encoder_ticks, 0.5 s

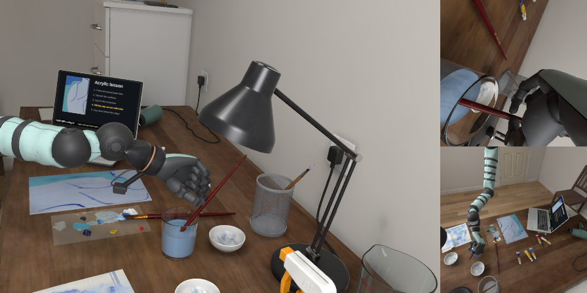R joints 62 19 80 -34 -37 -74, 408 -526 120, 24 -84 -48, 92 36 -17, 0, tips 15 36 108, 22 55 110, 5 45 65, -12 42 57, -28 40 52. Torso joints 285. Base. Camera -164 -1015 547, 72 59 -36, 66 -74 11
2756,2269,2959,1661,1624,1205,0,15,36,108,22,55,110,5,45,65,-12,42,57,-28,40,52,285,0,0,2048

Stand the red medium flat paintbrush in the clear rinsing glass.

2752,2234,3063,1634,1568,1255,18,15,22,108,23,70,110,5,44,72,-12,40,64,-28,37,58,285,0,0,2048
